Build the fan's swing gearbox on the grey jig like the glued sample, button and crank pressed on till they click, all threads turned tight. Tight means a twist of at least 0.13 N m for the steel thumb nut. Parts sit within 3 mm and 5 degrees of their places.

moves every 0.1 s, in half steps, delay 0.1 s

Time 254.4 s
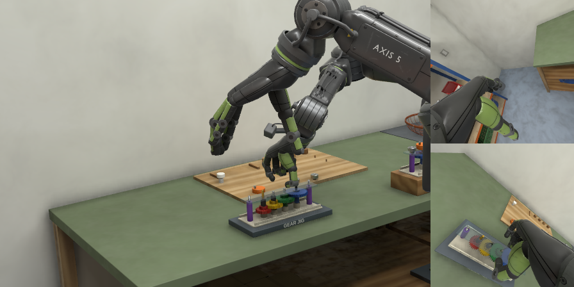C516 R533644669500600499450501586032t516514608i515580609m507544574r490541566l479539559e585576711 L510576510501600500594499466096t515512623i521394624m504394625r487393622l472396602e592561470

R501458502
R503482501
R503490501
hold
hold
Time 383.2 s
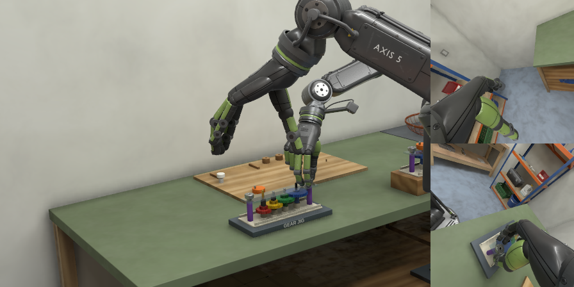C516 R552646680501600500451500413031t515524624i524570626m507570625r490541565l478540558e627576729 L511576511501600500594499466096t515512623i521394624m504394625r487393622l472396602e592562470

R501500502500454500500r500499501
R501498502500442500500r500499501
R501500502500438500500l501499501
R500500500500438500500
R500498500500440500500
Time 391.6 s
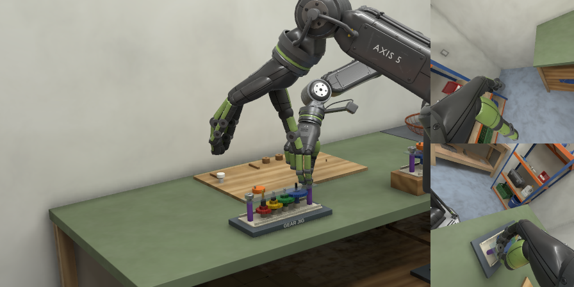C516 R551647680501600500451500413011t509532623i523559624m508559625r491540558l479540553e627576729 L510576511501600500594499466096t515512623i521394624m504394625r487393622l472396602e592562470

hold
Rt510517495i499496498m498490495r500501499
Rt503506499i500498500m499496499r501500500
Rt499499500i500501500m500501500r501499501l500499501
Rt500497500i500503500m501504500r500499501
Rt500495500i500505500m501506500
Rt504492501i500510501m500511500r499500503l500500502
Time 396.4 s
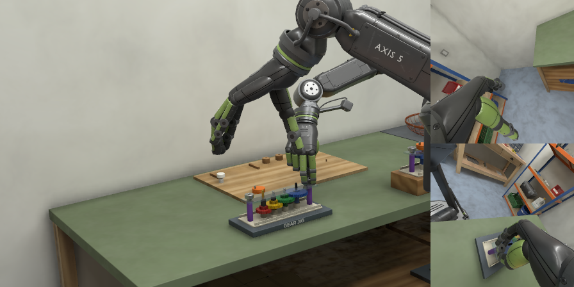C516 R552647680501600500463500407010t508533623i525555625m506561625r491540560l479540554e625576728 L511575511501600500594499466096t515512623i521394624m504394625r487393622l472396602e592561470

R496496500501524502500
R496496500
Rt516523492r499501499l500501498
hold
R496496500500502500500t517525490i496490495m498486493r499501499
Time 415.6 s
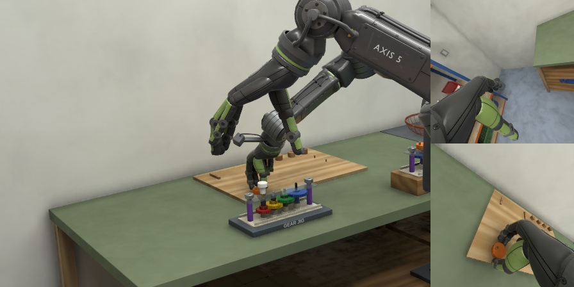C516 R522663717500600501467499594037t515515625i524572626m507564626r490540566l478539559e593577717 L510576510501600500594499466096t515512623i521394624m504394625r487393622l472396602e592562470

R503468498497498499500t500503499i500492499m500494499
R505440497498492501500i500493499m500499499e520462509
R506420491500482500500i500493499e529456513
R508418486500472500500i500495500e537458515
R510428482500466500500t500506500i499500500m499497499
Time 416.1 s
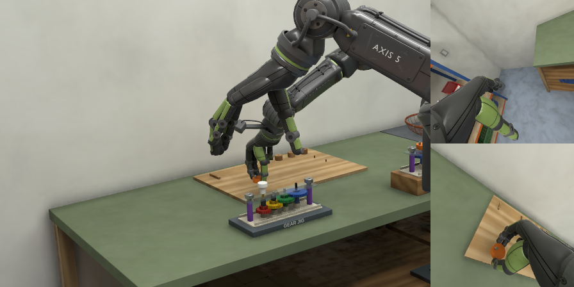C516 R523648714500600500455500589031t515515624i524561626m507562625r490540566l478539559e599569720 L510576510501600500594499466096t515512623i521394624m504394625r487393622l472396602e592561470

R510440482500462500500t501512499i499498499m499494499r500500498l501500499
R509450480500462500500t502518497i498495497m499492497r500500497l501500497
R509460480500462500500t502518497i499492497m500491497
R509466480500460500500t501519497i499491497m500489496r500500497
R509470480499460498500t501518497r500500497l500500498
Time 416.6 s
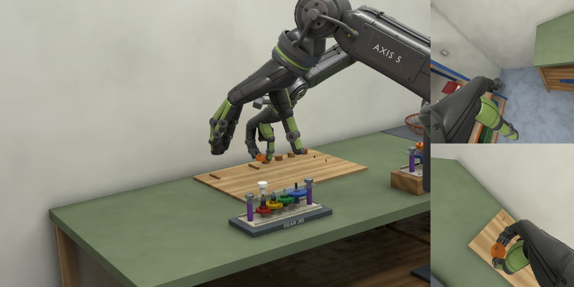C516 R524636709500600500429500571028t515518624i524562625m506561626r490540563l479540557e610564723 L510576511501600500594499466096t515512623i521394624m504394625r487393622l472396602e592562470

R509472480500462500500l500500498e530488507
R509476480498462501500m499490496r500500497l500501498
R511480479498462501500
R512482481500462500500r500501497l500501498
R511484484500462500500
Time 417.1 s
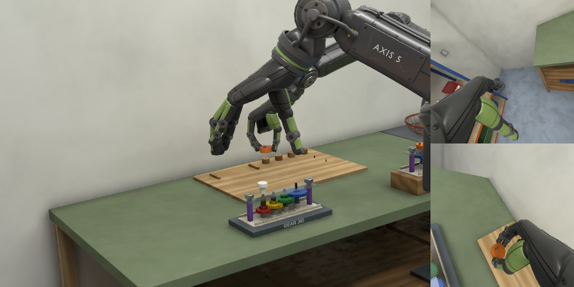C516 R526630704500600500409500541028t515518625i524561625m506561626r490540559l479540554e618563726 L510576511501600500594499466096t515512623i521394624m504394625r487393622l472396602e592561470

R510486482500462500500
R510488482500462500500r500501498l500501498
R510490482500462500500
R510490482500462500500e513498502
R512492481500462500500t500519497i498492498r499502499e510498501
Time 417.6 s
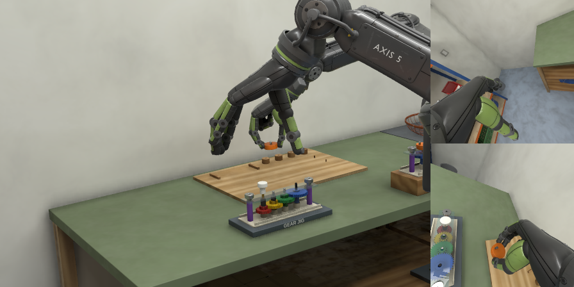C516 R529627699500600500400500506028t515518625i524561625m506561626r490541556l478542551e622564727 L510576511501600500594499466096t515512623i521394624m504394625r487393622l472396602e592561470

R512494481500460500500e508504502
R512498481500460500500e505504501
R511498484500462500500
R511498484500462500500
R513500483500462500500
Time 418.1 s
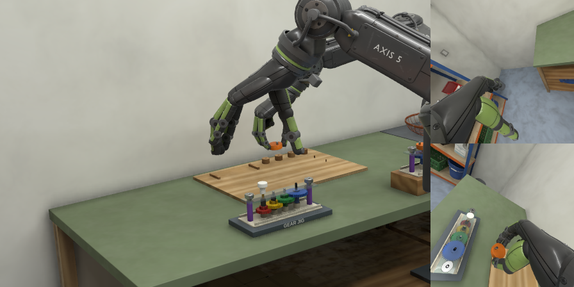C516 R531626693500600500405500470028t515518625i524561625m506561626r490543556l478542551e624565727 L510576511501600500594499466096t515512623i521394624m504394625r487393622l472396602e592562470

R513500483500460500500
R511498484500460500500
R510498482500462500500
R512500481500462500500
R513500483500460500500
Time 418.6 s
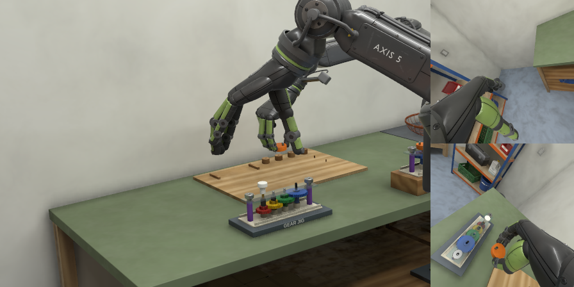C516 R534626688501600500424500436028t515518625i524561625m506561626r490543556l478542551e622568727 L510576511501600500594499466096t515512623i521394624m504394625r487393622l472396602e592562470

R514498485500460500500
R514498485500462500500e482502497
R513500483500462500500e482502497
R513500483500462500500e478500495
R514500485500462500500
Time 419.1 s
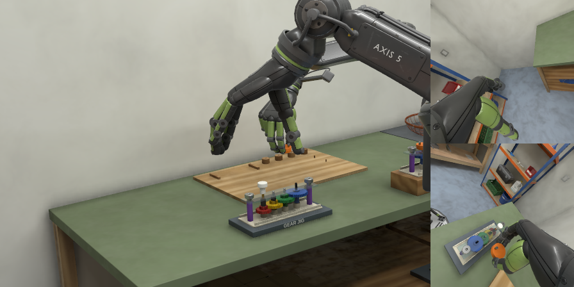C516 R537626684501600500449500414028t515518625i524561625m506561626r490543556l478542551e617569726 L510576511501600500594499466096t515512623i521394624m504394625r487393622l472396602e592562470

R514498485500460500500
R514500485500460500500
R514502485500462500500
R514504485499462498500
R514506485499462498500
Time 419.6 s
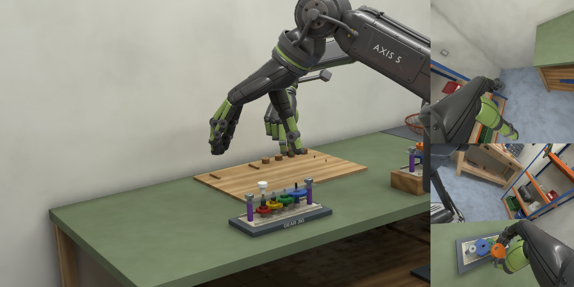C516 R540627679500600499482500402028t515518625i524561625m506561626r490543556l478542551e611571725 L510576511501600500594499466096t515512623i521394624m504394625r487393622l472396602e592562470

R512508486500462500500e473498490
R512512486500466500500
R512514488500470500500
R510524494500480500500
R505528497500490500500
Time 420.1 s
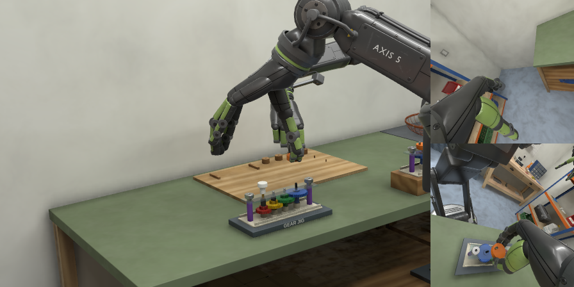C516 R543630676501600499514499401028t515518625i524561625m506561626r490543556l478542551e604572723 L510576510501600500594499466096t515512623i521394624m504394625r487393622l472396602e592562470

R504518500500496500500
hold
hold
R503498501
R503500501
R502504499501496502500
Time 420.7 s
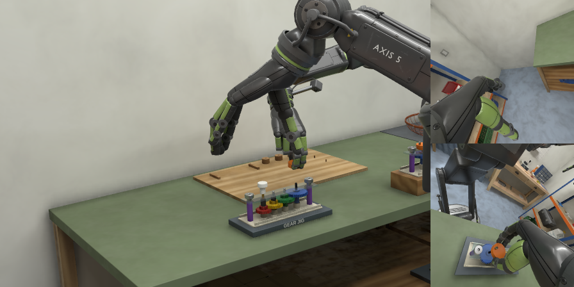C516 R543634675501600499517499401028t515518625i524561625m506561626r490543556l478542551e604574723 L510576510501600500594499466096t515512623i521394624m504394625r487393622l472396602e592562470

R503508498501490502500
R504514495500482500500
R504520495500478500500
R503528493500480500500
R502534496500484500500
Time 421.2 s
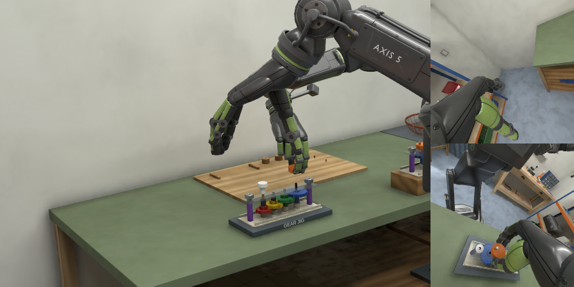C516 R544638674501600500530500405028t515518625i524561625m506561626r490543556l478542551e600576721 L510576510501600500594499466096t515512623i521394624m504394625r487393622l472396602e592562470

R503530498500490500500e490508495
R503524501e493506497
Re496500498
R504502502
R503498501
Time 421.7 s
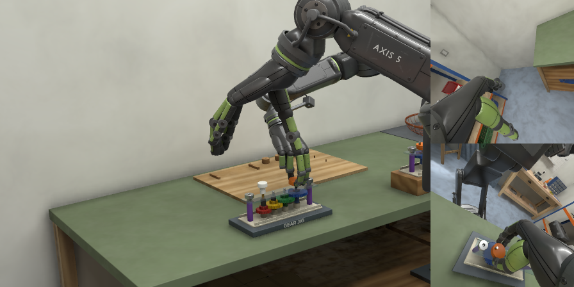C516 R544645674501600500536499407028t515518625i524561625m506561626r490543556l478542551e598578720 L510576511501600500594499466096t515512623i521394624m504394625r487393622l472396602e592562470

hold
hold
R503502501
R503504501
hold
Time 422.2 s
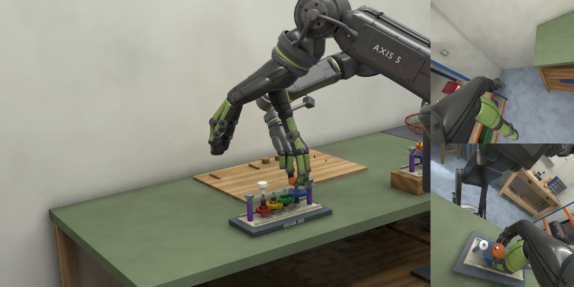C516 R544645674501600500536499407028t515518625i524561625m506561626r490543556l478542551e598578720 L510576510501600500594499466096t515512623i521394624m504394625r487393622l472396602e592562470

hold
hold
R504500502500490500500
R504500502500482500500
R503498501500486500500
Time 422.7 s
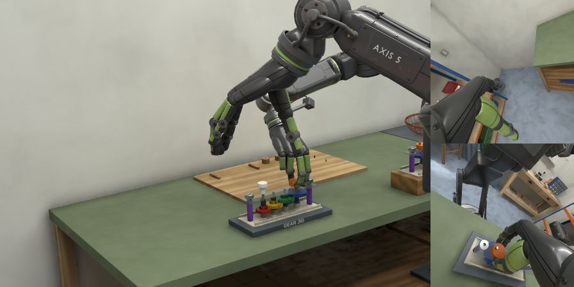C516 R544645674501600500540499408028t515518625i524561625m506561626r490543556l478542551e596578719 L510576511501600500594499466096t515512623i521394624m504394625r487393622l472396602e592562470

hold
hold
hold
Rt500509499i499496499m500495498
Rt501500500i500499500m500499500
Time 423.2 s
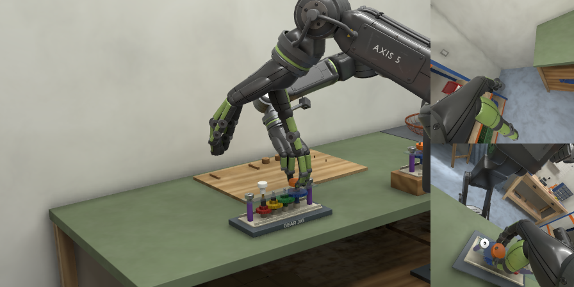C516 R544645674501600500544499410029t515517625i523561625m506561626r490543556l478542551e596578719 L510576510501600500594499466096t515512623i521394624m504394625r487393622l472396602e592562470

Rt500498500i500502500m500502500
Rt500496500i500504500m500504500
Rt500492499i500515499m500517499r500499502l500499501
Rt500491499i500517500m500518499r501497503l501497503
Rt500498500i500512500m500513499r500499505l500499504
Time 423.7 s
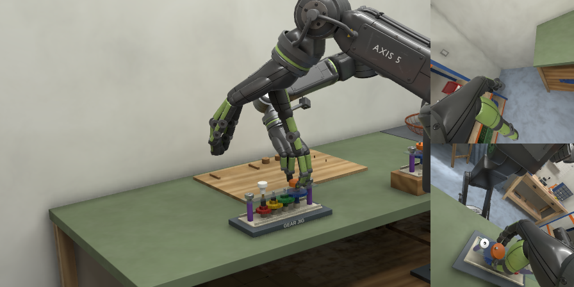C516 R544645674501600500544499410050t515509624i524574625m506575626r490542557l478541552e596578719 L510576510501600500594499466096t515512623i521394624m504394625r487393622l472396602e592562470

Rt500505500r500499504l501499503
Rr500501505l500501504
Rm500499500r500499505l501499504
R504492502r500499505l501499504
R504480502t500501500
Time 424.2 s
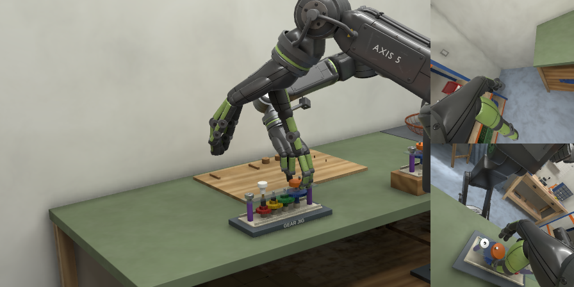C516 R544645674501600500544499410049t515514624i524579625m506579625r490540565l479539558e596578719 L510576510501600500594499466096t515512623i521394624m504394625r487393622l472396602e592562470

R501470502495500499500
R497468507484500493500
R493470511477500488500
R492470510474500488500
R495478508480500491500
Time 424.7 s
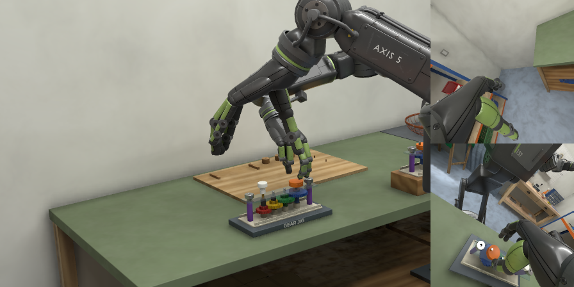C516 R543638675507599487543486411049t515514624i524579625m506579625r490540566l479539559e595579718 L510576510501600500594499466096t515512623i521394624m504394625r487393622l472396602e592562470

R500488504
R503496501
hold
hold
Rt505502501i500504500m500501500
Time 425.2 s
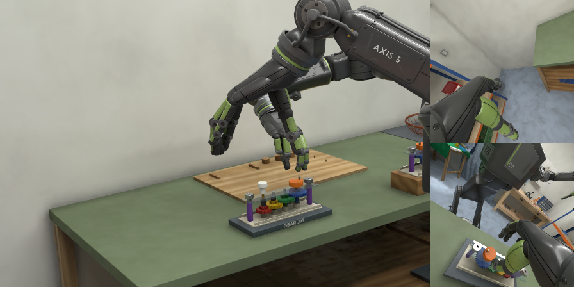C516 R542635675510598481543479412049t515514624i524579625m506579625r490540566l479539559e594580718 L510576510501600500594499466096t515512623i521394624m504394625r487393622l472396602e592562470

Rt530517498i501519498m500513502r500500505l500500501
Rt550540486i502541491m500539500r498509535l500500514
Rt549560468i503555476m499559488r494552554l492521540
Rt521568456i502544475m498557477r492596532l482563538
Rt492556460i501523483m498537478r493596498l481578515
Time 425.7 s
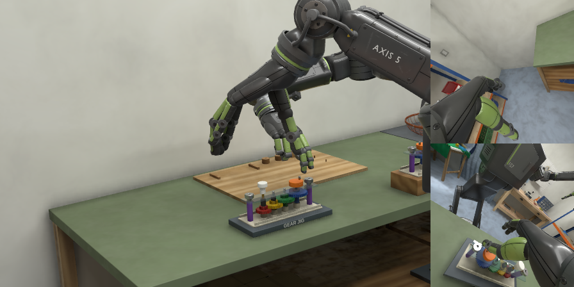C516 R542636675510598481543479412052t570559606i526627612m506626622r486563615l477545588e594580718 L510576511501600500594499466096t515512623i521394624m504394625r487393622l472396602e592562470

Rt485532477i500508492r498559477l485562490
Rt493510491i499499501m500504497r500519484l495523489
Rt498494505i493478518m499479514r501499501l498506495
Rt493478513i490445528m499432520r503451521l502482510
Rt481464513i492419522m501400489r506408502l512441507
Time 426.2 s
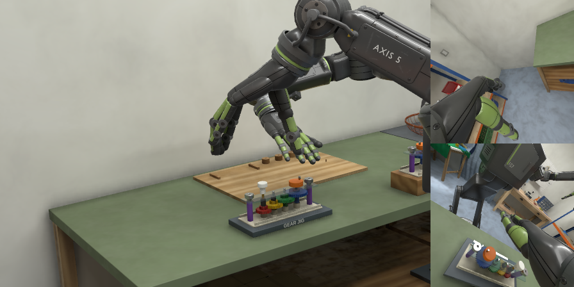C516 R542636675510598481543479412022t559598579i523630610m504640614r482641602l458616592e594580718 L510576510501600500594499466096t515512623i521394624m504394625r487393622l472396602e592562470

Rt469455502i497430508m502418459r507407465l518426482
Rt472464494i500460498m503457451r505445446l515442462
Rt481477493i501485497l510478461
Rt491491497i500496499
Rt496495498
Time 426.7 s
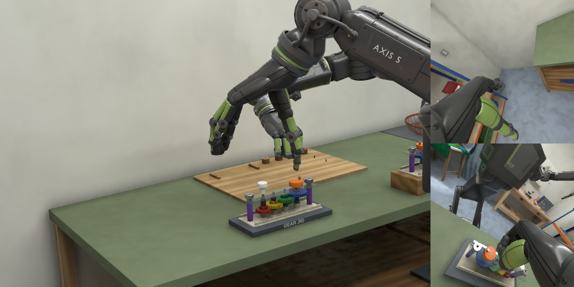C516 R542636675510598481543479412000t524547582i517551625m506543575r490540567l478539562e594580718 L510576510501600500594499466096t515512623i521394624m504394625r487393622l472396602e592562470

R503504501t497497499i501496499l500500498
R503516501
R504524502t499499499i500498499e496504498
R504526502
R503520501
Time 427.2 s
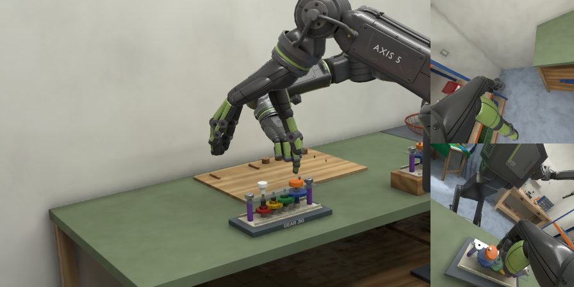C516 R542639675510598481543479412000t521544581i517547624m506543575r490540567l478539560e594581717 L510576510501600500594499466096t515512623i521394624m504394625r487393622l472396602e592561470

R503518501
R503512501
R503508501
R503504501i499503502
R501506502
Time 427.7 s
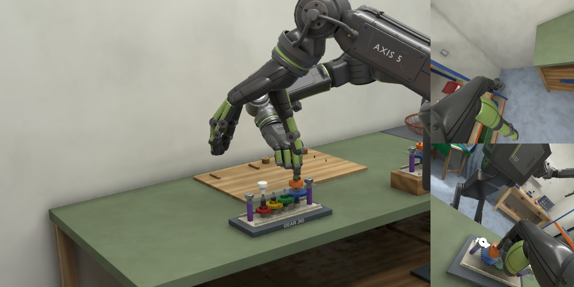C516 R542643675510598481543479412000t521544580i517548624m506543575r490540567l478539560e593583717 L510576510501600500594499466096t515512623i521394624m504394625r487393622l472396602e592561470

R501508502
hold
Ri500501501
hold
R502508503500500500500i500501500
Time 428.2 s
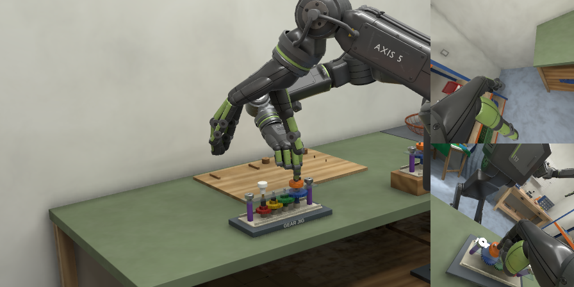C516 R542643675510598481543479412000t521544580i517549625m506543575r490540567l478539560e593583717 L511576510501600500594499466096t515512623i521394624m504394625r487393622l472396602e592561470

Ri500499499
hold
R503512501i500497499
R504520502i499503501
R502526503i500498499
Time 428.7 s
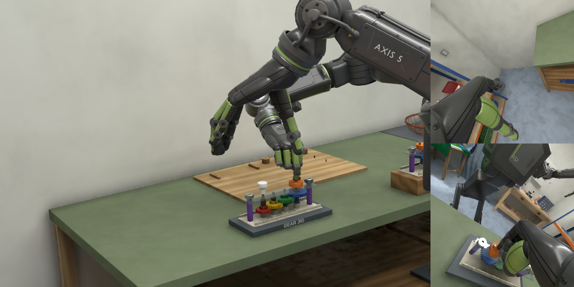C516 R542643674510598481543478412000t521544580i517547624m506543575r490540567l478539560e593583717 L511576510501600500594499466096t515512623i521394624m504394625r487393622l472396602e592561470

R501530506i500502501
R500536504i501497499
R501540506i500501501
R500544507i500499500
R501548509i500498499
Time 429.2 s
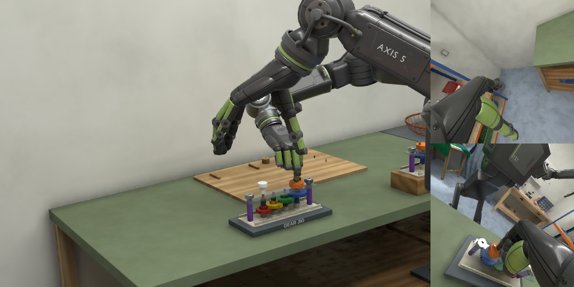C516 R542643674509598480543478413000t521544580i518546624m506543575r490540567l478539560e592584717 L511576510500600500594500466096t515512623i521394624m504394625r487393622l472396602e592561470

R496502505500500500500i501495498
Ri501495498
Ri500497499
Ri499503502
Ri499504502
